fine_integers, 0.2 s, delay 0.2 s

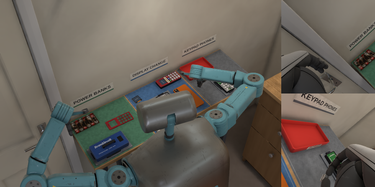R 446 -494 65, 0 -4 -100, 37 -93 4, 2, tips 18 34 106, 19 57 108, 6 44 63. L 413 299 324, 0 0 -100, -100 0 0, 96, tips 15 12 123, 21 -106 124, 4 -106 125. Base. Camera -582 491 1551, 58 -33 -74, -53 -84 -4
44629,-49424,6510,30431,5787,-105,181,1796,3402,10625,1878,5745,10799,643,4421,6338,41294,29929,32364,22212,-22208,10,9600,1522,1197,12311,2117,-10566,12424,410,-10620,12529,0,0,0

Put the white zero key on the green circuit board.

39551,-58025,5789,30815,2212,-159,0,1870,3886,10323,1933,5332,10560,643,4423,6328,41308,29939,32345,22222,-22211,4,9600,1522,1197,12311,2117,-10566,12424,410,-10620,12529,1,-14,0
